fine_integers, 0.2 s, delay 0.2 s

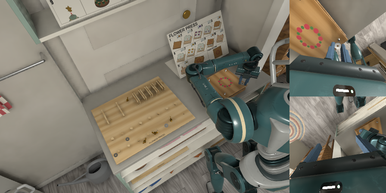R 286 -205 321, 0 0 -100, 0 100 0, 110. L 362 -32 80, 0 -1 -100, -56 -83 1, 20. Base. Camera -301 538 980, 62 0 -79, -15 -98 -12
28647,-20528,32143,4,31416,0,11000,36189,-3207,8040,29934,-9209,-22,1983,0,0,0

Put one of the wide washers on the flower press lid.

28643,-20526,32146,9,31416,-1,11000,37053,-3735,7870,29932,-9212,-28,1605,-13,12,1
